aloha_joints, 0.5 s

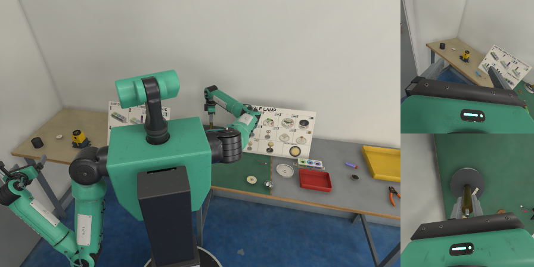R joints 67 35 -68 59 -110 87 122, 738 -347 954, 0 0 -100, -98 18 0, 21. L joints -18 11 81 138 -97 78 -19, 293 562 1175, 98 5 -21, 9 -98 19, 110. Torso joints 751. Base. Camera -617 -19 1945, 77 -14 -62, -19 -98 -2
[-0.308, 0.196, 1.413, 2.408, -1.685, 1.355, -0.327, 1.00, 1.175, 0.611, -1.195, 1.038, -1.921, 1.525, 2.128, 0.19, 0.751, 0.000, 0.000, 0.000]

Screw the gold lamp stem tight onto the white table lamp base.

[-0.309, 0.196, 1.414, 2.408, -1.683, 1.355, -0.327, 1.00, 1.175, 0.613, -1.195, 1.042, -1.921, 1.526, 2.140, 0.29, 0.751, 0.000, 0.000, 0.000]
